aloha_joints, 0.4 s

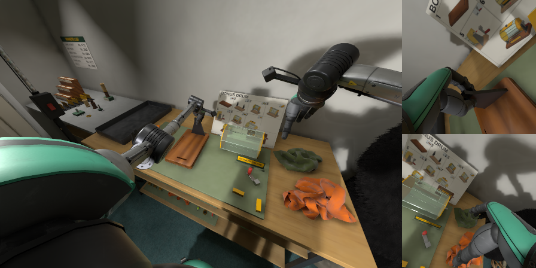R joints 100 20 -86 90 -117 84 -110, 544 18 350, 0 0 -100, 100 0 0, 96, tips 15 -12 123, 21 106 124, 4 106 125, -13 107 122, -28 104 102. L joints 58 25 -16 37 10 -55 -2, 675 476 134, -5 30 -95, -99 -17 0, 4, tips 16 -35 125, 25 -54 125, 7 -54 126, -10 -43 56, -22 -42 51. Torso joints 339. Base. Head 34 36. Camera 90 48 608, 64 45 -62, 56 -83 -2
[1.018, 0.438, -0.272, 0.650, 0.179, -0.956, -0.038, 0.05, 0.016, -0.035, 0.125, 0.025, -0.054, 0.125, 0.007, -0.054, 0.126, -0.010, -0.043, 0.056, -0.022, -0.042, 0.051, 1.745, 0.348, -1.496, 1.563, -2.050, 1.468, -1.920, 1.00, 0.015, -0.012, 0.123, 0.021, 0.106, 0.124, 0.004, 0.106, 0.125, -0.013, 0.107, 0.122, -0.028, 0.104, 0.102, 0.339, 0.000, 0.000, 0.000, 0.591, 0.637]

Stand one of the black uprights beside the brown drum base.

[1.014, 0.438, -0.272, 0.652, 0.178, -0.956, -0.036, 0.14, 0.016, -0.030, 0.125, 0.024, -0.062, 0.125, 0.006, -0.062, 0.126, -0.011, -0.043, 0.057, -0.022, -0.042, 0.050, 1.745, 0.348, -1.495, 1.565, -2.050, 1.469, -1.920, 1.00, 0.015, -0.012, 0.123, 0.021, 0.106, 0.124, 0.004, 0.106, 0.125, -0.013, 0.107, 0.122, -0.028, 0.104, 0.102, 0.339, 0.000, 0.000, 0.000, 0.591, 0.637]
